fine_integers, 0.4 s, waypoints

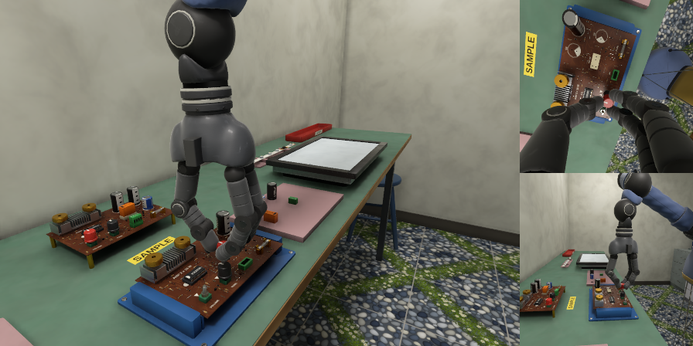R 575 242 94, -2 -2 -100, -92 -39 3, 5, tips 0 -15 177, 15 14 178, -15 11 178. Camera 279 472 311, 65 -69 -31, -73 -69 -1
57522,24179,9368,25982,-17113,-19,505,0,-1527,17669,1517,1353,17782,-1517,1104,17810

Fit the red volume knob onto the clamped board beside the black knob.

56228,28745,7994,26974,-15587,-126,0,0,-424,17141,1517,454,17382,-1517,205,17410
